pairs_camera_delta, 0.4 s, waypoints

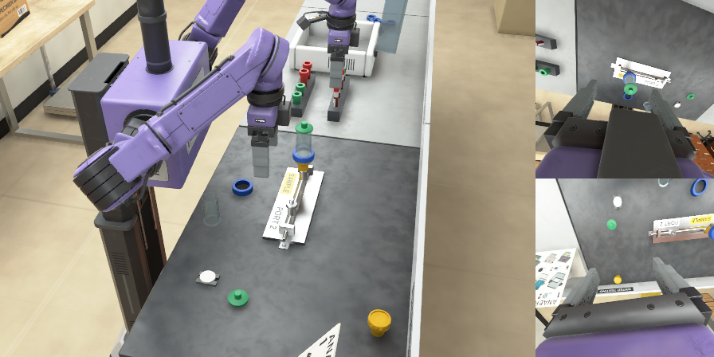R -3 -45 1099, 1 79 62, 16 -61 78, 94. L 172 -261 1411, 1 79 62, -16 61 -78, 94. Base. Camera 1016, -2 -79 -62

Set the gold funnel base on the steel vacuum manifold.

R: position x=-3 y=-1 z=-1 rotation rx=+0.0 ry=+0.1 rz=-0.2 | L: position x=-4 y=+0 z=-3 rotation rx=+0.1 ry=+0.1 rz=-0.1 | base forward=+7 left=+0 turn_left=+2.0
